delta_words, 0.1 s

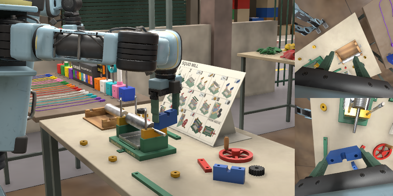R 51 362 1311, 0 100 0, 64 0 77, 92. L -314 225 1831, 0 100 0, 25 0 97, 58. Base. Camera 544, 0 23 97, 100 2 0

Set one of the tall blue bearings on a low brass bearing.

R left 14 up 26 away 47 cw 9 close 10 L right 0 B500500500
